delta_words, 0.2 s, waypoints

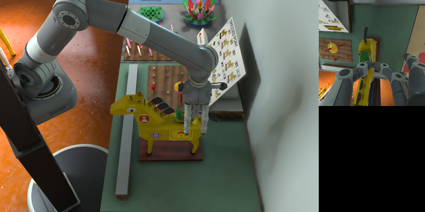R 121 906 724, 0 99 12, 0 12 -99, 0, tips 0 -11 176, 30 95 176, 0 12 178, -30 96 176. Base. Camera 1266, -1 78 63, 100 1 0

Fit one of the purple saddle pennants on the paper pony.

R down 1 open 4t500497500i500500499m500502500r500500500 B500500500
